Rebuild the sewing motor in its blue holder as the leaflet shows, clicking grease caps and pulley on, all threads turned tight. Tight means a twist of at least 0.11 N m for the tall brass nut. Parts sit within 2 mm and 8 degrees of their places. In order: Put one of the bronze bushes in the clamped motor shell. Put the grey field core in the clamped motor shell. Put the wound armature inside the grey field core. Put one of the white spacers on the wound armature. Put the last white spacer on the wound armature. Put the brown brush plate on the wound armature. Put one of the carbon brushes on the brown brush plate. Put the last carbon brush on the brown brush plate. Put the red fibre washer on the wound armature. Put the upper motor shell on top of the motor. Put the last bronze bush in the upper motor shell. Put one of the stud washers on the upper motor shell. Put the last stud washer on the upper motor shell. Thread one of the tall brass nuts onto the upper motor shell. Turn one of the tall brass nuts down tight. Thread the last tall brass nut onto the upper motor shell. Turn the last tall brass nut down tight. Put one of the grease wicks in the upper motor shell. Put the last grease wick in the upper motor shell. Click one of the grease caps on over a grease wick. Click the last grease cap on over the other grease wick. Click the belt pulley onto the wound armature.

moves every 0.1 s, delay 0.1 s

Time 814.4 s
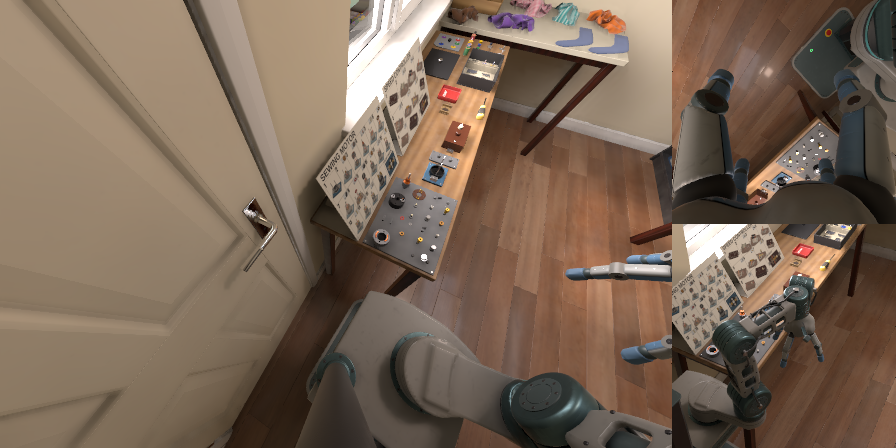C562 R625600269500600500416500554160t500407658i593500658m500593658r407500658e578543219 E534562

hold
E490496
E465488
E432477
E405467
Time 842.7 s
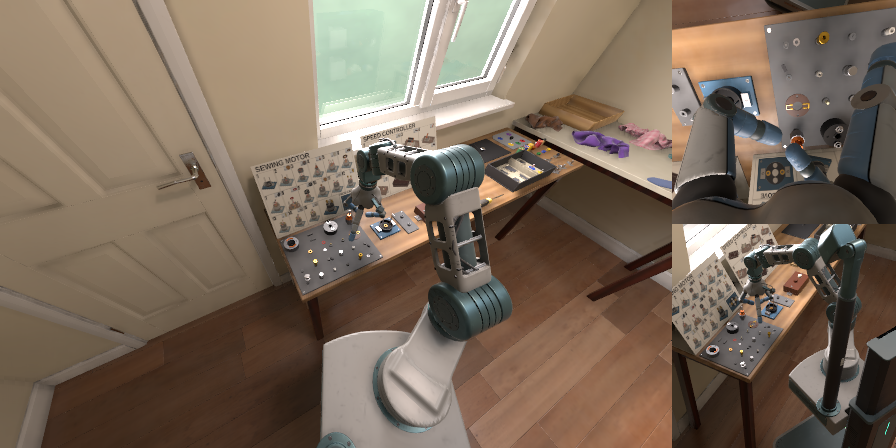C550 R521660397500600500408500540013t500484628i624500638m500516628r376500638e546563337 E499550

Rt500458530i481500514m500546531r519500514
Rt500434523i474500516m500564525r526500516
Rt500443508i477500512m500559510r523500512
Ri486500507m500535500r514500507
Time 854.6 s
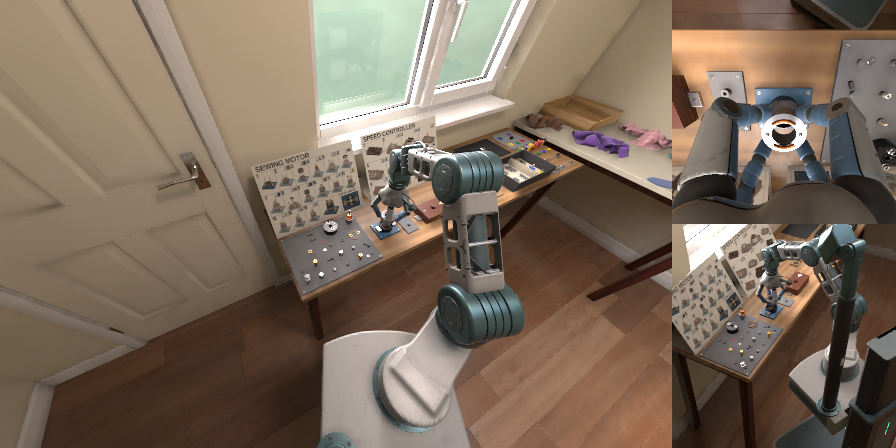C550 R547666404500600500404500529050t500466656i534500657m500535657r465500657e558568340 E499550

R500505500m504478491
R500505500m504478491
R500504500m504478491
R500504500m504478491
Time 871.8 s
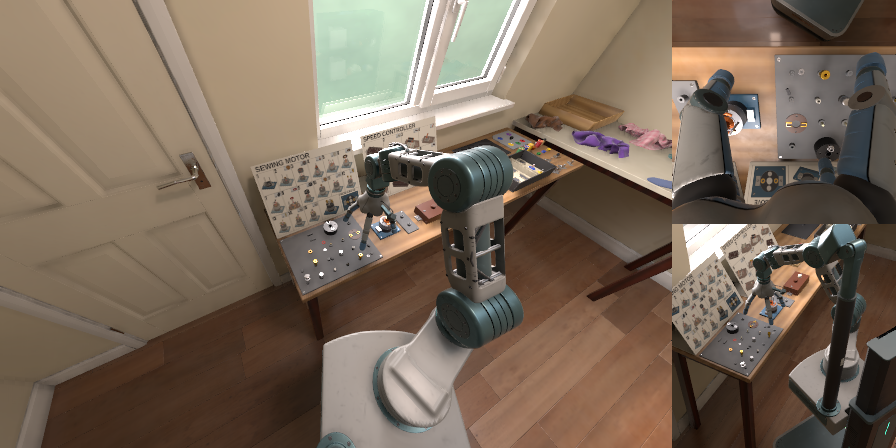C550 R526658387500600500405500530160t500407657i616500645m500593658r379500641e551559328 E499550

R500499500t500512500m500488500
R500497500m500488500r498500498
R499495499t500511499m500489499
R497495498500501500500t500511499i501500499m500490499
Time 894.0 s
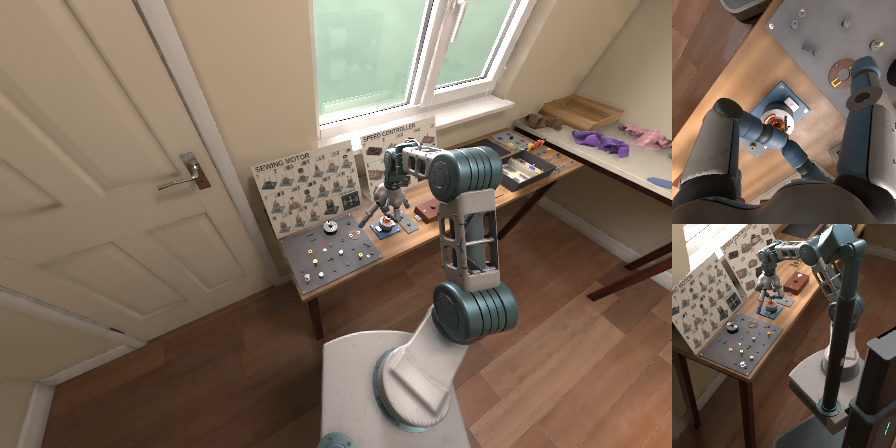C550 R543664402501600500454500589000t500490628i610500649m500510628r390500649e555565339 E499550

R500506500500500499500
R500505500
R500505500
R500506500
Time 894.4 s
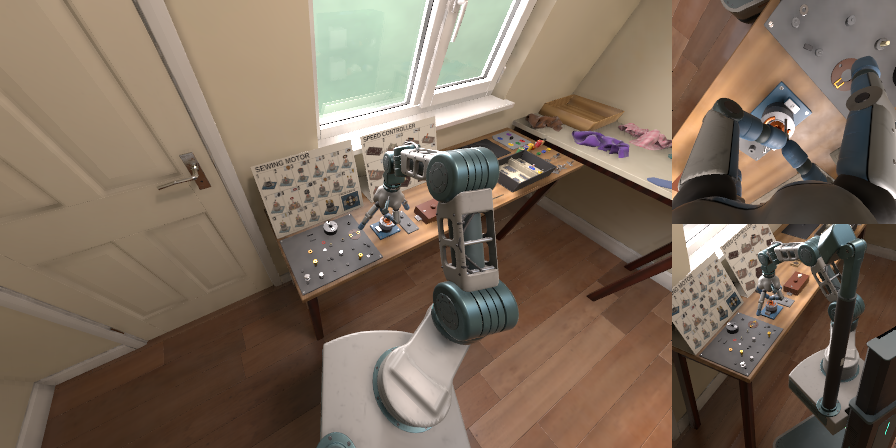C550 R543666402502600500454501589000t500490628i610500649m500510627r390500649e554566340 E499550

R500506500
R500506500
R500506500
R500505500
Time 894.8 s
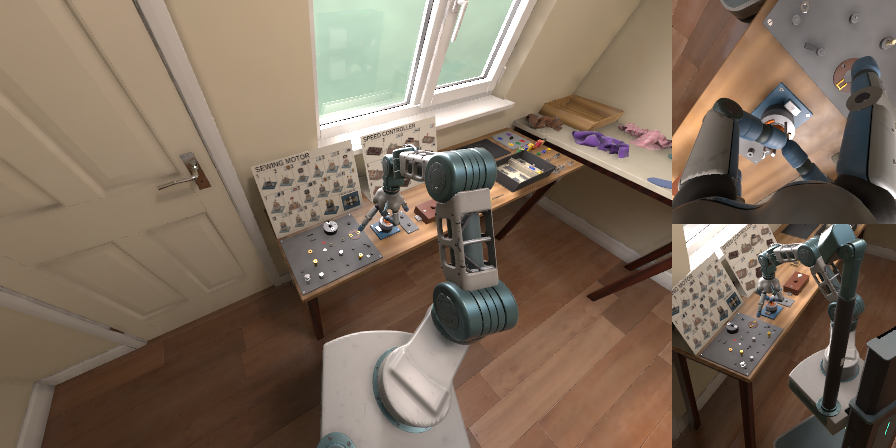C550 R543669402502600500454501589000t500490628i610500649m500510628r390500649e554567341 E499550

R500505500
R500506500
R500506500
R500506500
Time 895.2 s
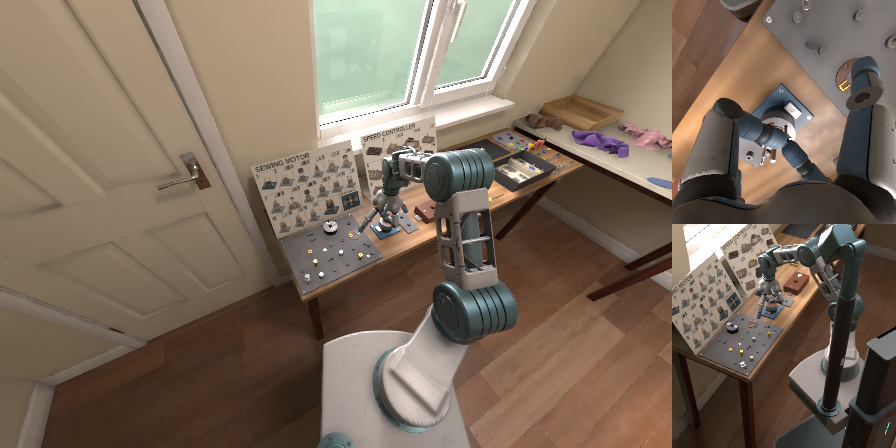C550 R543671402502600500454501589000t500490628i610500649m500510627r390500649e554568342 E499550

R500506499
R500506499
R500506500
R500506500m500497498
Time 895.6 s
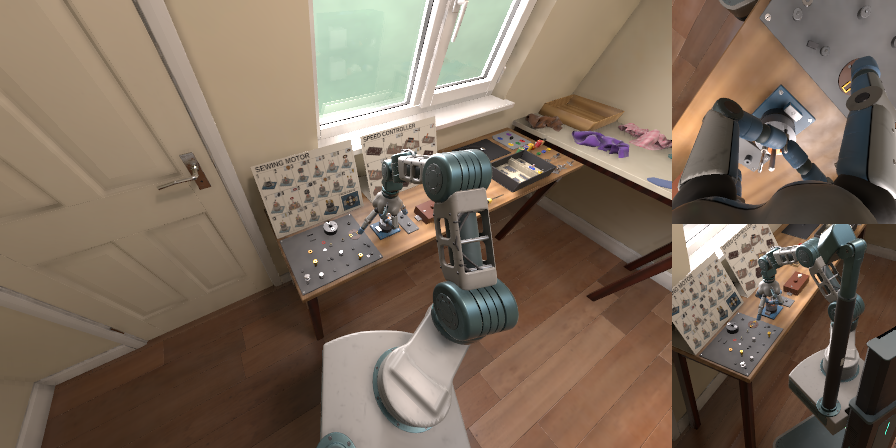C550 R543674401502600500454501589000t500491627i610500649m500510627r390500649e554569343 E499550

R500506500t500502499i498500501r502500501
R500505500i497500502r503500502
Ri496500502r504500502
Ri496500502m500497497r503500502
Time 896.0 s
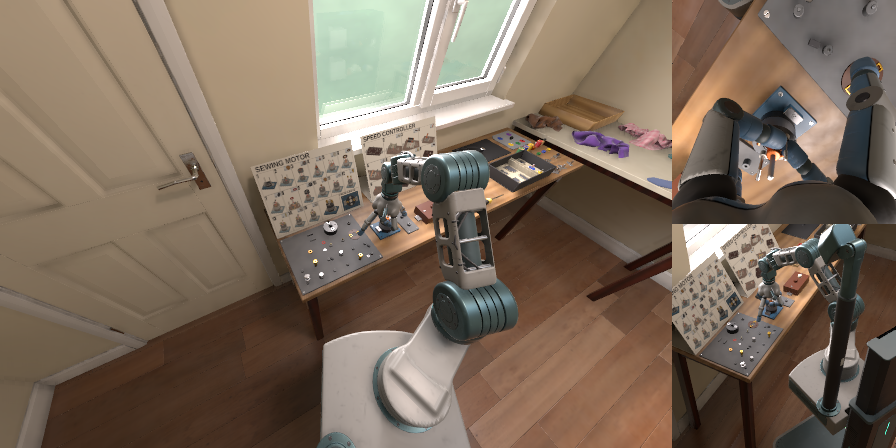C550 R543676402502600500454501589000t500491628i609500650m500510627r391500650e554570344 E499550

Ri497500502r503500502
Ri497500502
Rm500497498r502500501
Rt500501499i499500500m500499499r501500500
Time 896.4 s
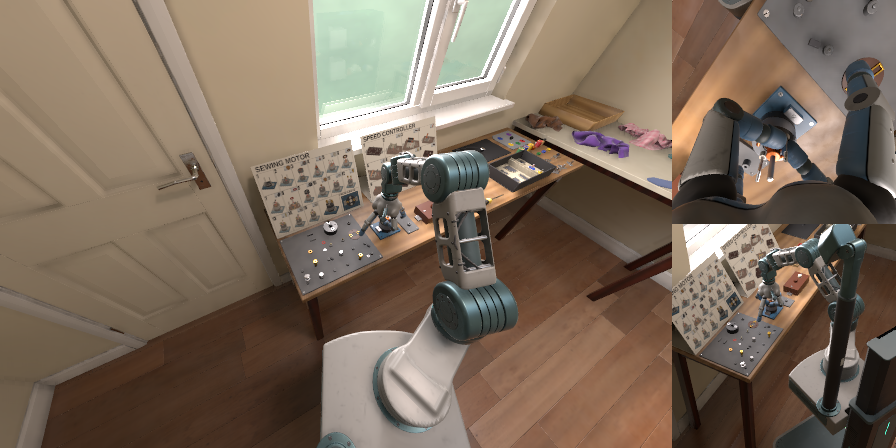C550 R543676402502600500454501589000t500491628i605500652m500510627r395500652e554570344 E499550

Rt500499500i501500499m500501500r499500499
Rt500497500i502500499m500503500
Rt500495500m500505500
Rt500495500
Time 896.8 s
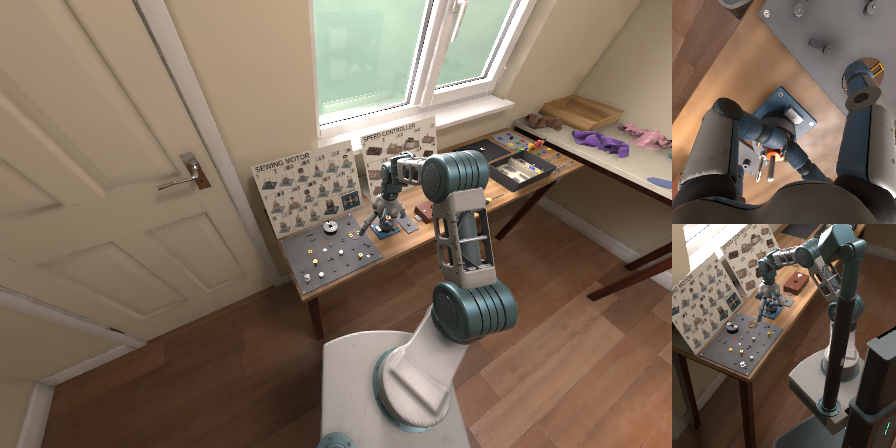C550 R543676402502600500454501589003t500489628i605500652m500511627r395500652e554570344 E499550

Ri508500495r492500495
Ri513500491r487500491
Ri514500490r486500491
Ri511500492r489500492
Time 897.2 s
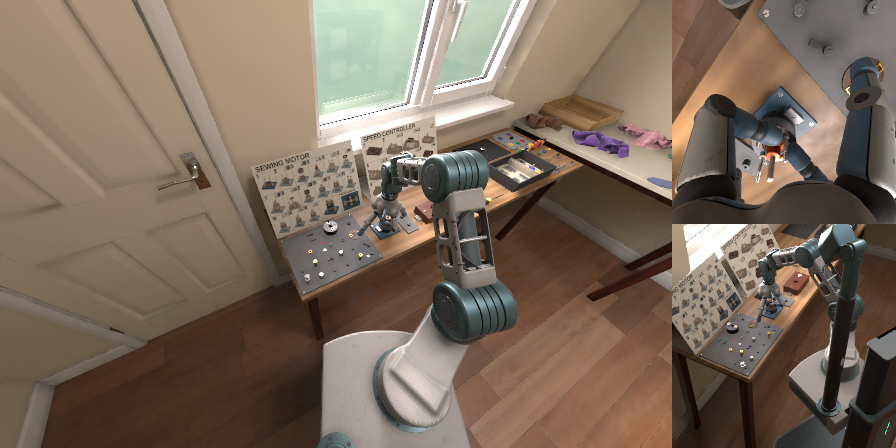C550 R543676402502600500454501589011t500485628i612500648m500515627r388500647e554570344 E499550

Ri507500494r493500495
Rr496500497
hold
hold
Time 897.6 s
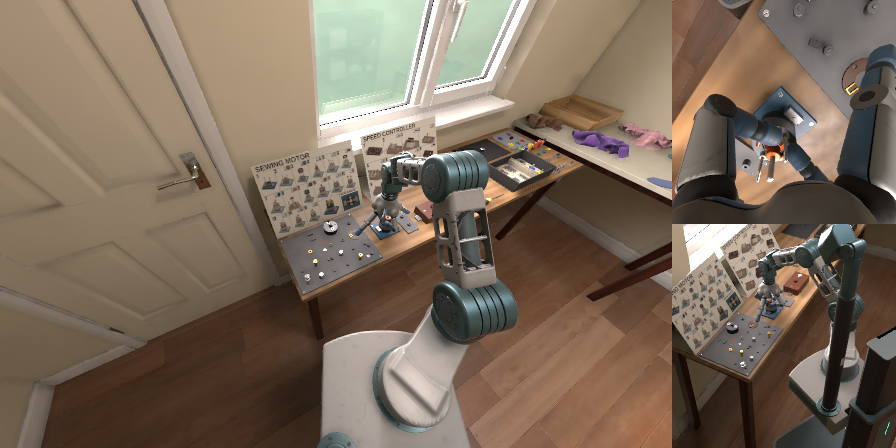C550 R543676402502600500454501589011t500484628i623500639m500515627r377500639e554570344 E499550

R499492499i501500499r499500499
R497481499
R486472497
R472468494500500501500
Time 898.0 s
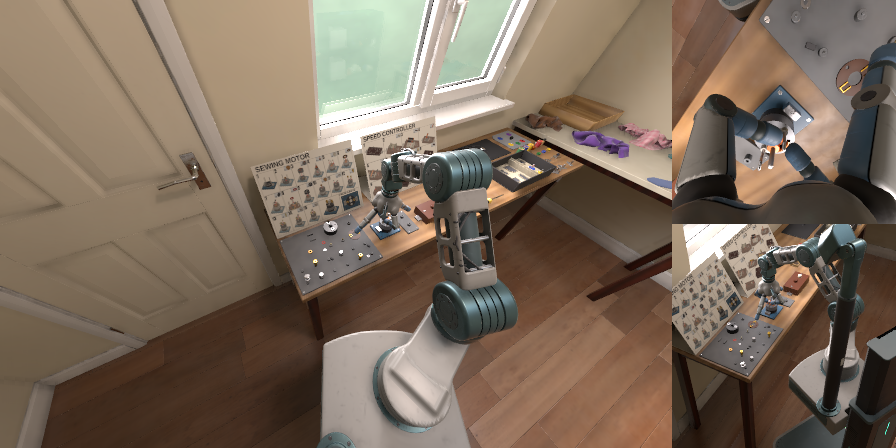C550 R541669401502600500454501589012t500484628i624500638m500515627r376500638e553566341 E499550

R461473491
R457483489e484495490
R459493490499500501500e484499496
R465498492e485500499
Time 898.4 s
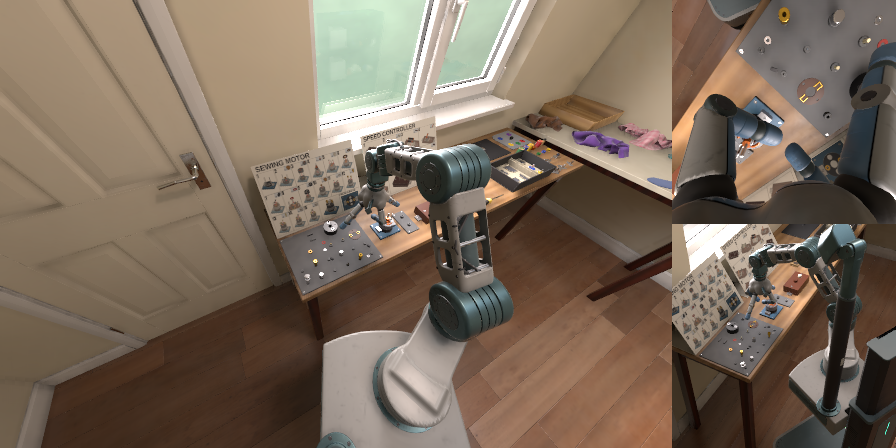C550 R526661397501600501454500589012t500484628i624500638m500515627r376500638e548563337 E499550

R475503494
R485507496500499501500
R494506498
R499503500
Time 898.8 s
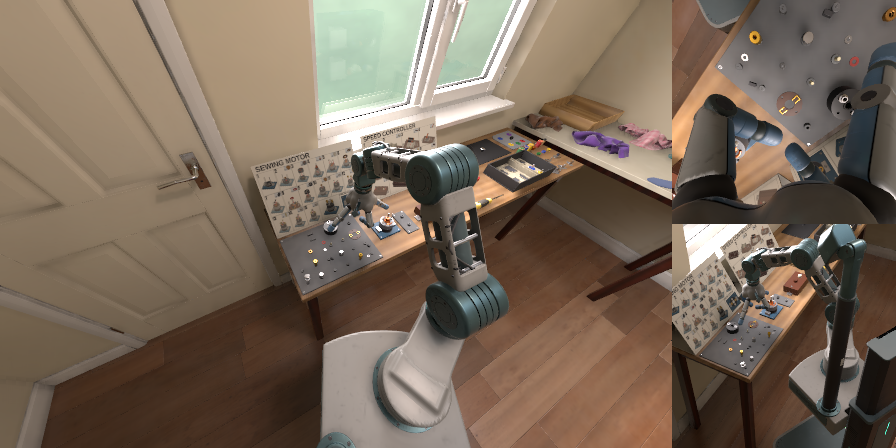C550 R517663395500600500453500589012t500484628i624500638m500515627r376500638e543563337 E499550

hold
hold
hold
hold
Rt500496506i498500502m500504507r502500502
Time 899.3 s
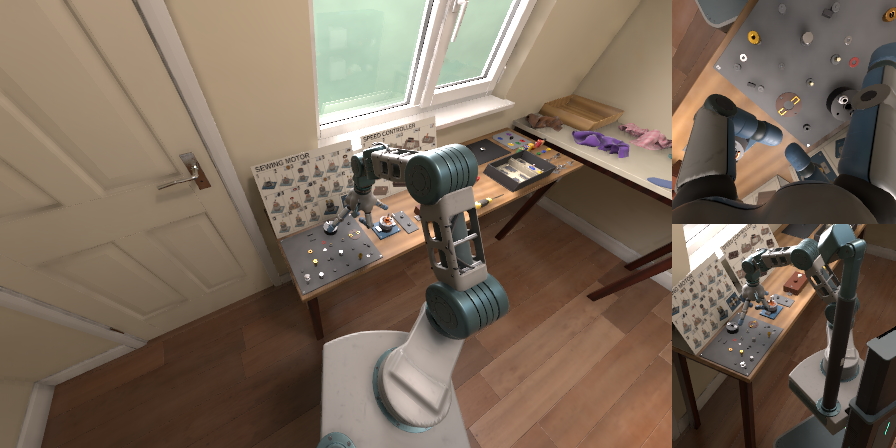C550 R517663395500600500453500588012t500484628i624500638m500515627r376500638e543564337 E499550

Rt500479523i490500508m500522524r510500508
Rt500452531i479500515m500552532r521500515
Rt500435521i474500516m500563523r526500516
Rt500446506i479500512m500554508r521500512
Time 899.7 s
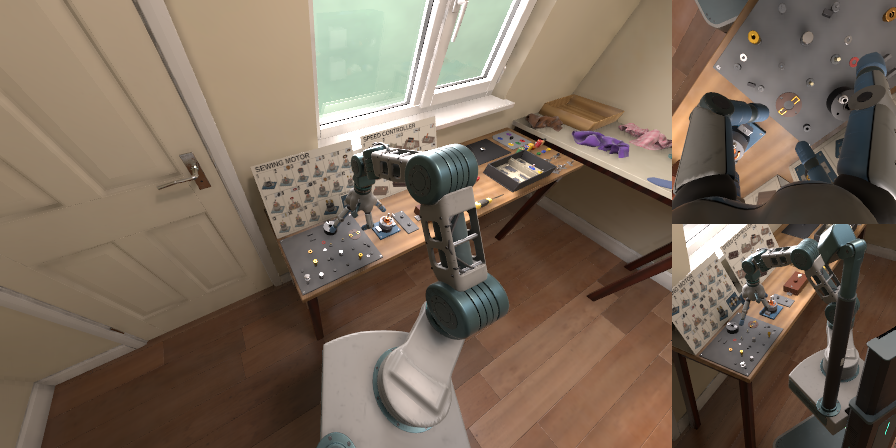C550 R517663395500600500453500588079t500449657i610500649m500547656r390500649e543564337 E499550

Rr512500506
Rt500489497m500517497
Rt500497499
Rt500501500i497500500m500501499r504500500
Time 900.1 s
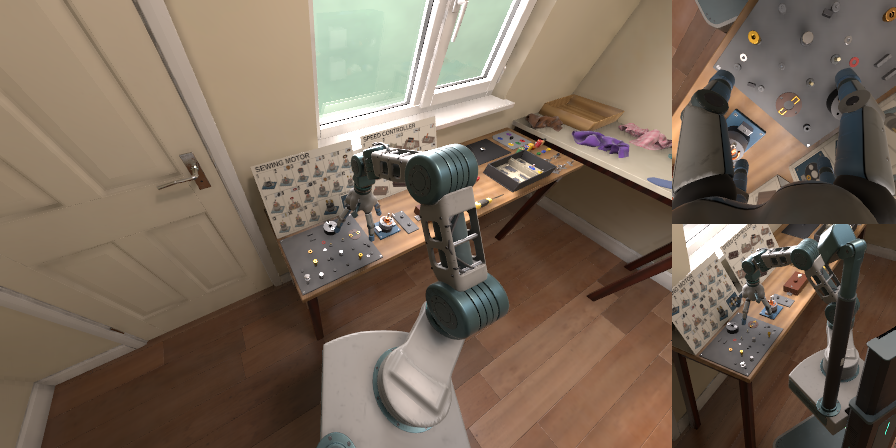C550 R517663395500600500453500588160t500407658i594500658m500591658r405500657e543564337 E499550

R500499500500499500500t500512500i487500500m500490499r513500500
R499499500500497500500m500489500
R499499500500494500500t500511499i490500499m500490499r511500499
R499500500500493500500t500511499i490500499m500489499r511500499
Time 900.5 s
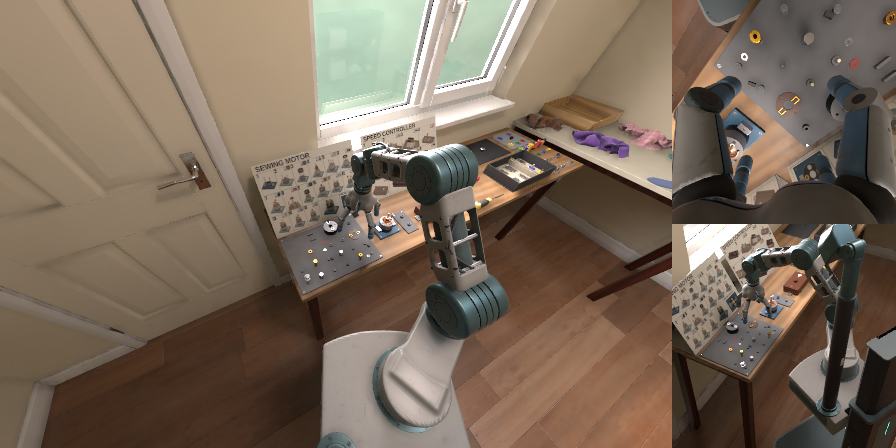C550 R517663395500600500451500587145t500419658i583500658m500582658r417500658e543563337 E499550

R499500500500491500500t500512500i489500500m500489500r512500500
R499500500500490500500t500513500i488500500m500488500r512500500
R499501499500489500500t500513500i488500500m500488500r513500500
R499501499500487500500t500512500i488500500m500488500r512500500
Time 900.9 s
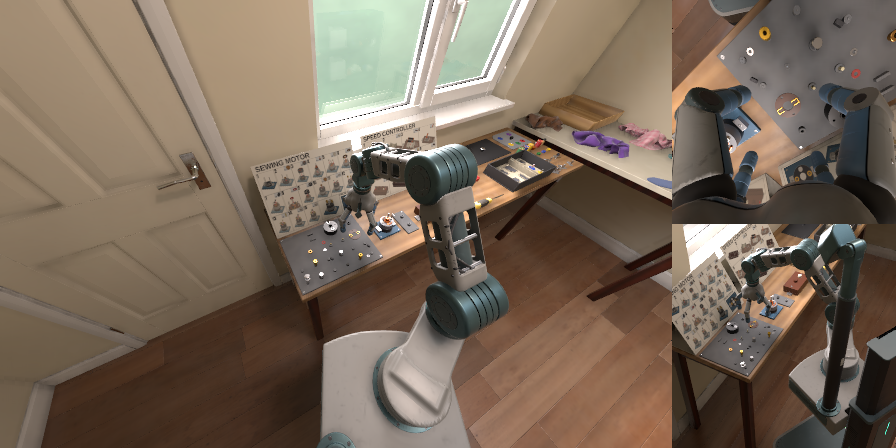C550 R516663395500600500437500578112t500436657i568500658m500567658r433500657e543564337 E499550

R498501499500486500500t500512500i488500500m500488500r512500500
R498502500500485500500t500512500i488500500m500488500r512500500
R498503500500485500500t500512500i488500500m500488500r512500500
R498503500500486500500t500512500i488500500m500488500r512500500
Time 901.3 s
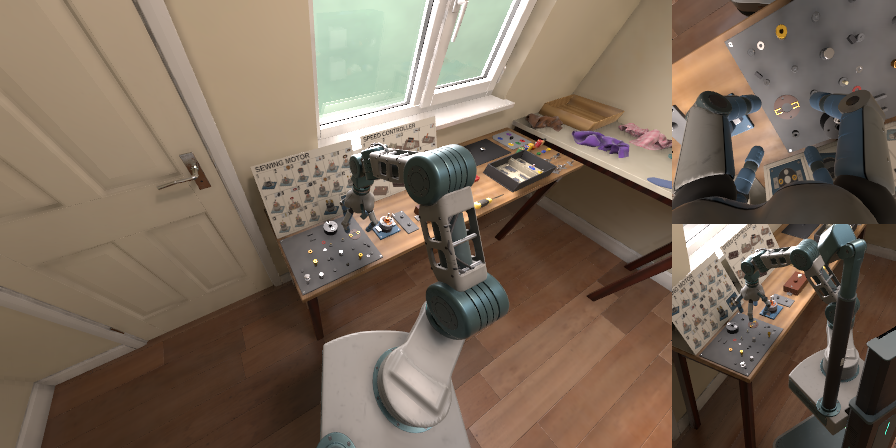C550 R516664395500600500424500565086t500450657i556500658m500555658r446500657e542564337 E499550

R498503499500487500500t500512500i488500500m500488500r512500500
R499504499500487500500t500512500i488500500m500488500r512500500
R499505500500489500500t500511500i487500500m500488500r512500500
R499506500500490500500t500505500i487500500m500487500r512500500
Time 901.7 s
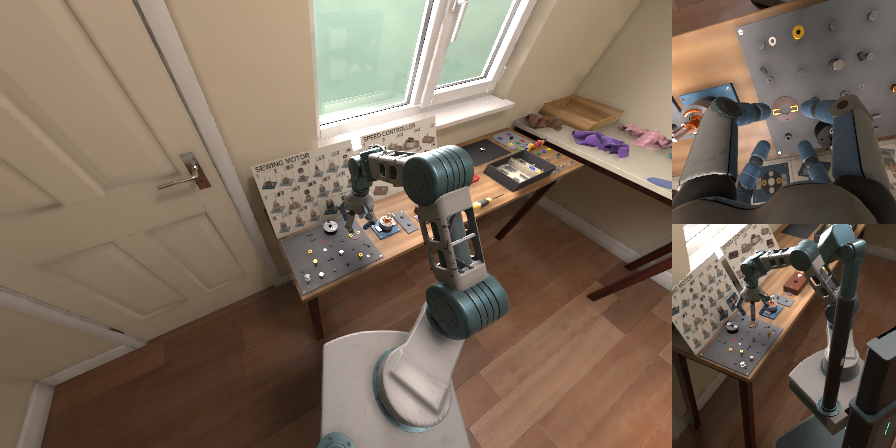C550 R515665394500600500412500548057t500465657i541500658m500541658r460500657e542565338 E499550

R499507500500491500500t500504500i494500500m500494500r505500500
R499507499500493500500i494500500m500494500r505500500
R500507500500494500500t500505499i494500498m500494498r505500498
R500507500500495500500t500501500i498500500m500498500r501500500
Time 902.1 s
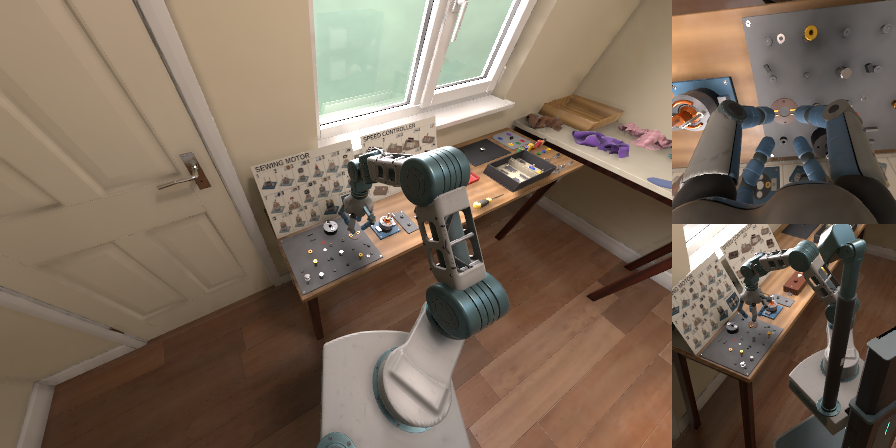C550 R514668394500600500407500537041t500470657i531500658m500531658r469500657e541566339 E499550

R500507500500497500500i499500500r501500500
R500506500500498500500
R500505500t500499500
R500505500
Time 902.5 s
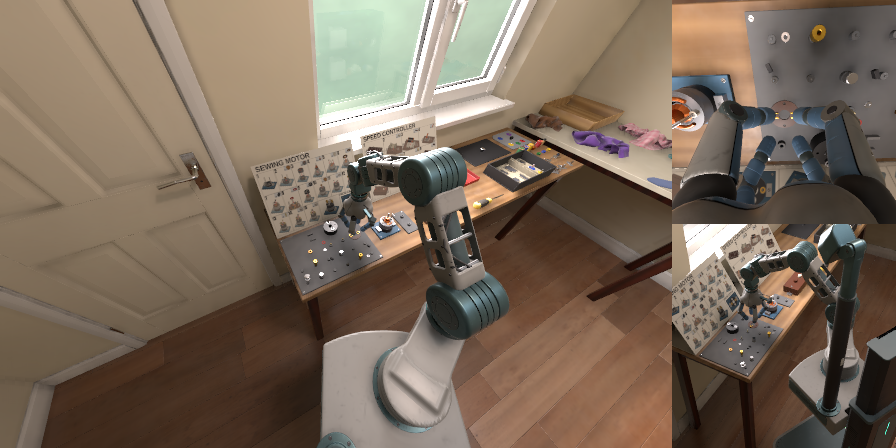C550 R514671394500600500406500533039t500471657i529500657m500530658r470500657e541567340 E499550

R500504500
R500503500500499500500
R500502500
hold
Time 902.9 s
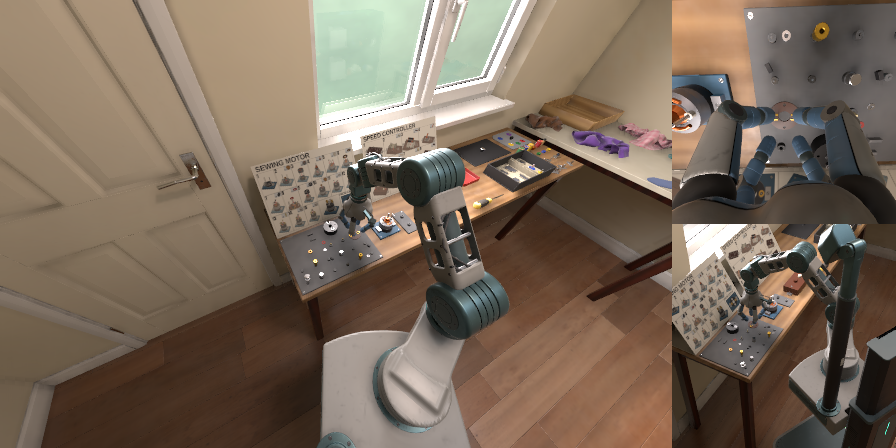C550 R514673394500600500405500532040t500471657i529500657m500530658r471500657e540568340 E499550

hold
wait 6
R499510500
R499519500
R500520500
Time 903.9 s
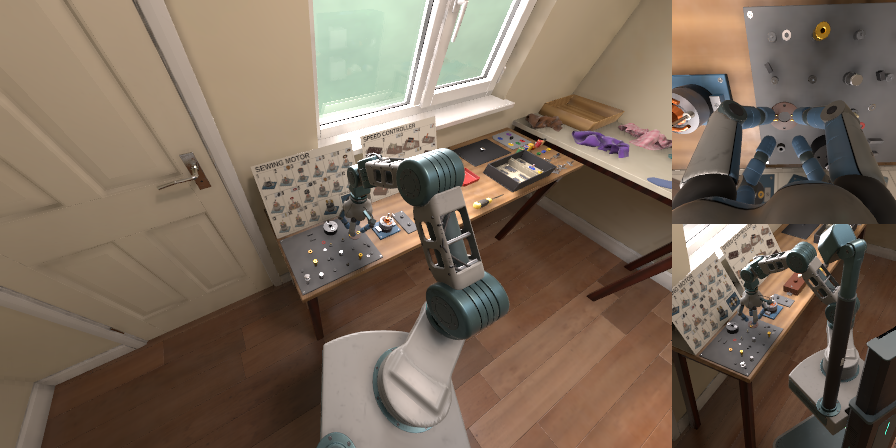C550 R514676394500600500405500532040t500471657i529500657m500530658r471500657e539570342 E499550

R500515500
R500508499
hold
hold
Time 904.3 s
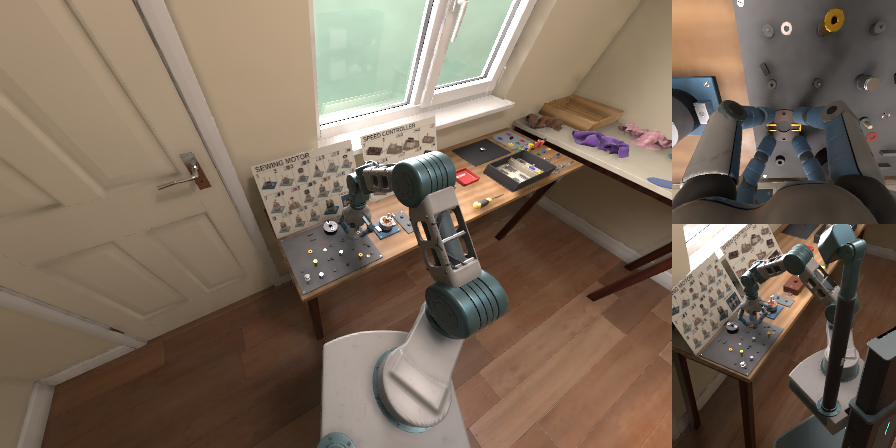C550 R514681394500600500405500532039t500471657i529500657m500529657r471500657e539571343 E499550

R500501500500501500500t500504500i495500500m500495500r504500500
hold
R501501500500500500500t500505500i495500500m500495500r504500500
Rt500505500i494500500m500495500r505500500
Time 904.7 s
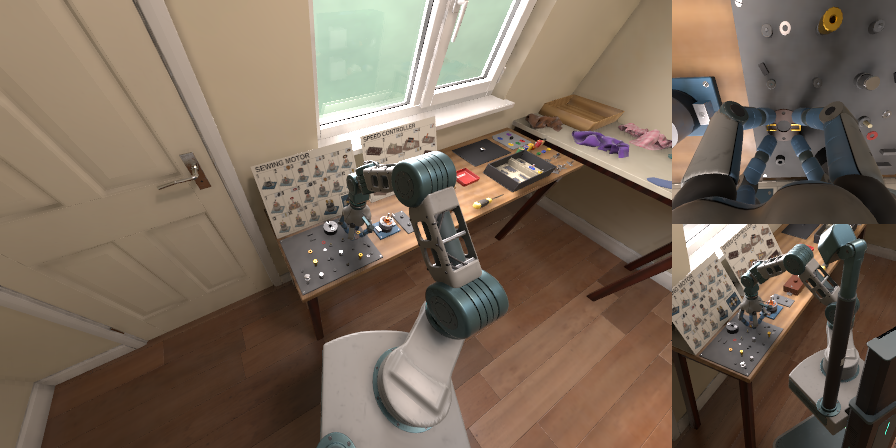C550 R514681395500600500406500533035t500473657i527500658m500527658r473500657e539571343 E499550

Rt500505500i495500500m500495500
Rt500499500i500500499m500499500r504500500
Rt500503499i495500498m500495498r503500499
Rt500506497i490500496m500491496r508500496
Rt500509496i486500494m500486494r512500494
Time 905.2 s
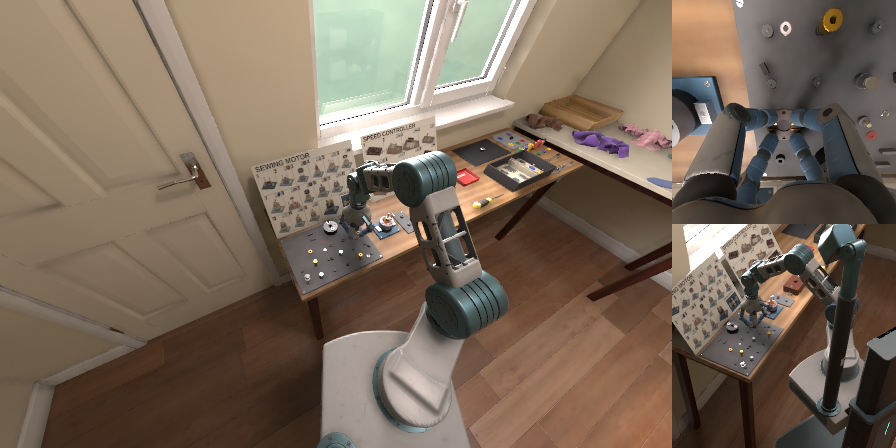C550 R514680395500600500405499532030t500475658i525500658m500525658r476500658e539571343 E499550

hold
R500498500
R500490500
R500485500
R500485499
R500490499
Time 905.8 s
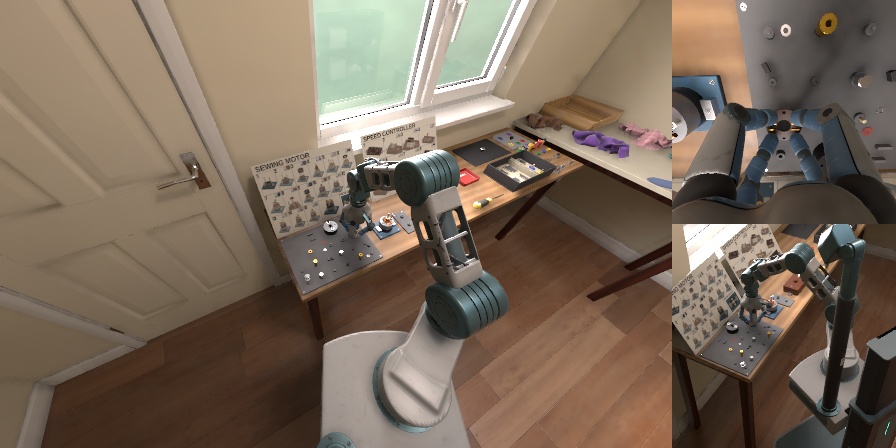C550 R514676394500600500405500532030t500475658i525500658m500524658r475500658e540569341 E499550

hold
hold
hold
hold
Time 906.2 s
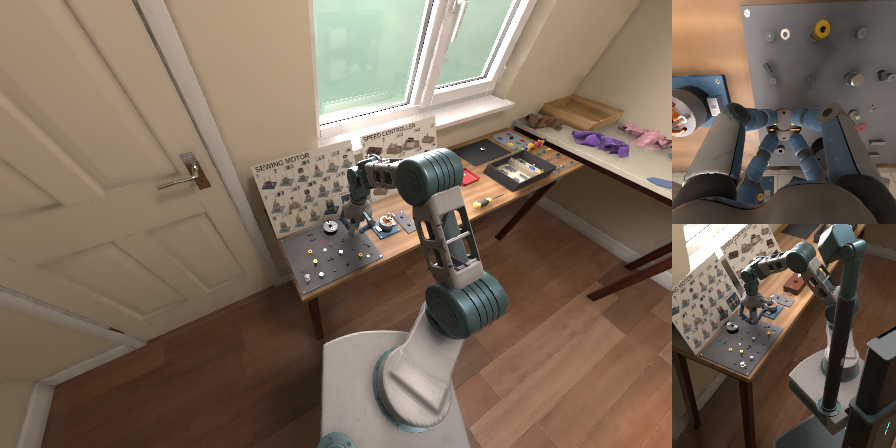C550 R514674394500600500405500532030t500475658i525500658m500524658r475500658e540568341 E499550

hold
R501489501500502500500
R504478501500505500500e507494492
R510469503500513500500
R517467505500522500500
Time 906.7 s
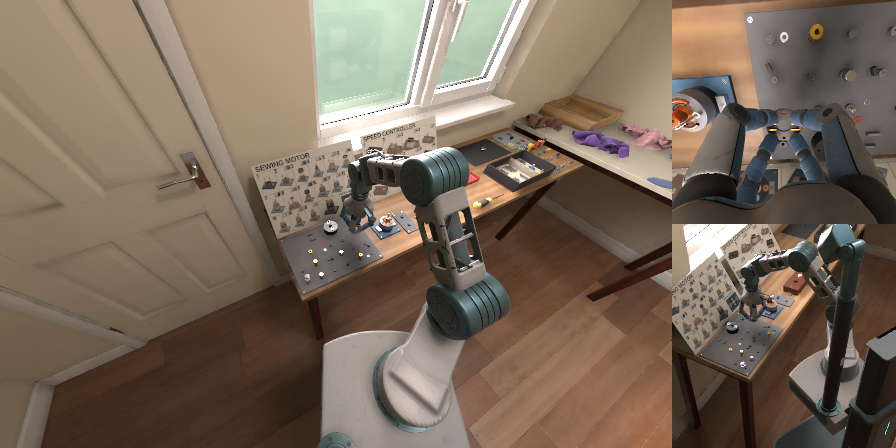C550 R516666395500600500409500541030t500475658i525500658m500524658r475500658e543565338 E499550

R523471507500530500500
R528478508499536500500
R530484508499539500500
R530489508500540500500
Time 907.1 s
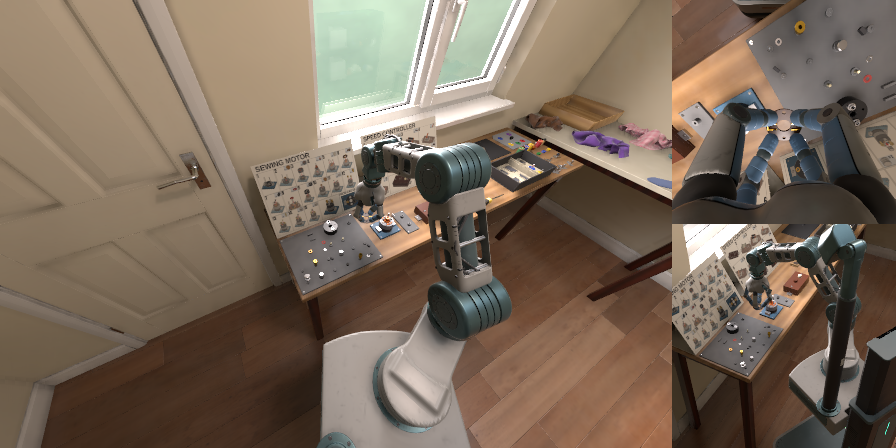C550 R527656398499600500440500580030t500475658i525500658m500524658r476500658e549561336 E499550

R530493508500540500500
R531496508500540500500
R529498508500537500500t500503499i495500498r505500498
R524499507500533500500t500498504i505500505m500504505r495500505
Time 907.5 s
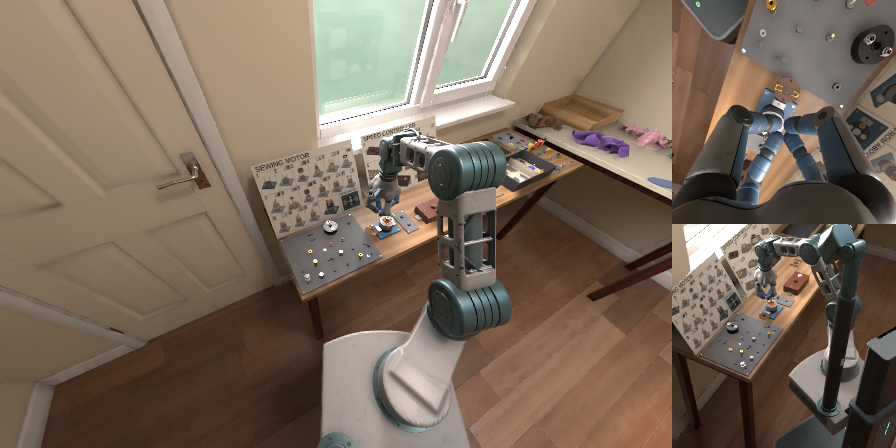C550 R538654401499600500488500599009t500484654i512500653m500512653r486500653e553561336 E499550

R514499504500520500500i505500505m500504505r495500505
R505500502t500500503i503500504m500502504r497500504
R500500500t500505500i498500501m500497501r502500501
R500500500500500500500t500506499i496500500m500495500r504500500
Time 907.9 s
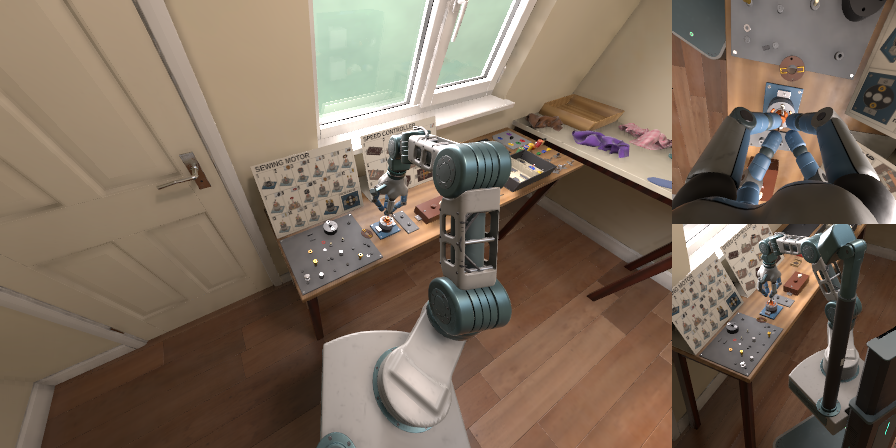C550 R544654403499600500512500599012t500484658i516500657m500515658r483500657e555561337 E499550

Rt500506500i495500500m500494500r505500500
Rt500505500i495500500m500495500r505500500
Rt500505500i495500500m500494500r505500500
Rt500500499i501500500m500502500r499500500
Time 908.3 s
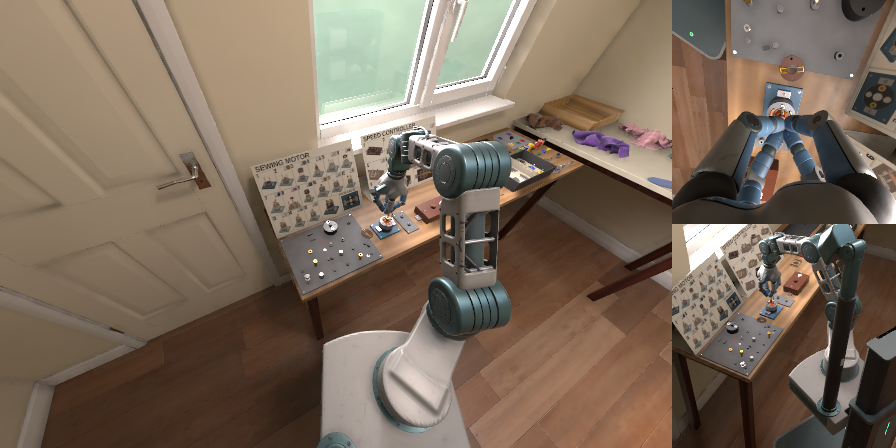C550 R544654403499600500512500599002t500489658i513500658m500511659r487500658e555561337 E499550

Rt500483500i514500499m500516498r487500499
Rt500484500i517500499m500520499r484500499
Rt500485499m500515499
hold
